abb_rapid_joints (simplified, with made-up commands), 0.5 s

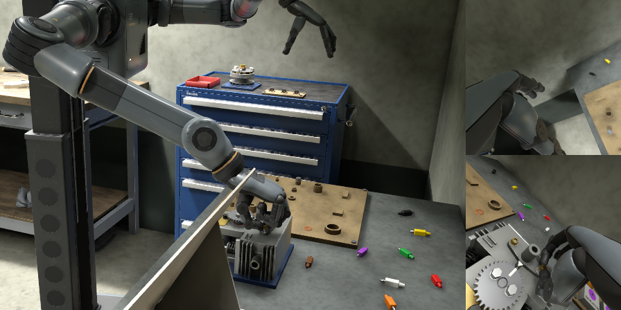R joints -9 87 -18 99 69 -22 18, 525 -541 80, 11 -1 -99, 99 1 11, 0, tips 17 35 107, 25 56 109, 6 45 63, -14 43 56. L joints 80 39 -57 104 55 -95 74, 607 -11 362, 0 0 -100, -100 0 0, 96, tips 17 13 122, 29 -106 123, 6 -107 125, -18 -107 121. Torso joints 745. Base. Camera 523 -1417 522, -7 95 -32, 99 9 4
T_ROB_R: MoveAbsJ [-8.7,87.1,-18.1,98.5,68.7,-22.2,18.3], v10, fine, tool0;
T_ROB_R: g_MoveTo 0.0;
T_ROB_R: Set_thumb [16.6,35.2,106.9];
T_ROB_R: Set_index [24.7,55.5,108.9];
T_ROB_R: Set_middle [5.6,44.5,63.1];
T_ROB_R: Set_ring [-13.6,42.8,56.2];
T_ROB_L: MoveAbsJ [80.5,39.1,-56.9,103.6,54.8,-95.0,73.6], v10, fine, tool0;
T_ROB_L: g_MoveTo 96.0;
T_ROB_L: Set_thumb [16.9,12.6,122.0];
T_ROB_L: Set_index [29.1,-106.0,123.5];
T_ROB_L: Set_middle [5.6,-106.9,124.6];
T_ROB_L: Set_ring [-18.0,-107.0,121.0];
Set_torso [745.2];
Set_base [0.0,0.0,0.0];

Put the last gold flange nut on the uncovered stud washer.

T_ROB_R: MoveAbsJ [-8.6,66.9,-10.2,103.0,22.4,-55.5,68.2], v200, fine, tool0;
T_ROB_R: Set_thumb [18.3,40.4,104.9];
T_ROB_R: Set_index [24.7,48.1,104.6];
T_ROB_R: Set_middle [5.6,44.6,63.1];
T_ROB_R: Set_ring [-13.5,42.8,56.1];
T_ROB_L: MoveAbsJ [80.6,39.1,-56.9,103.6,54.8,-95.0,73.6], v10, fine, tool0;
